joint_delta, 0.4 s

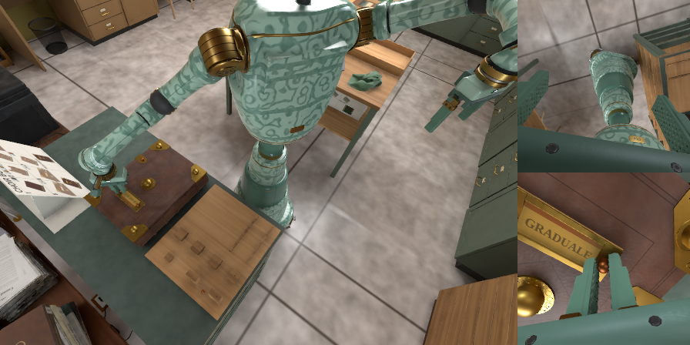R joints -32 29 60 72 73 -98 -17, 10 -673 101, 0 0 -100, -26 -96 0, 13. L joints 132 34 -113 89 161 -114 86, 444 194 599, 1 0 -100, 0 -100 0, 110. Torso joints 579. Base. Camera 638 -447 1008, -46 29 -84, 41 91 8

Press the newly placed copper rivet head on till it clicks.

R496499503508505494505497 L500501500501500500500500 B500500500
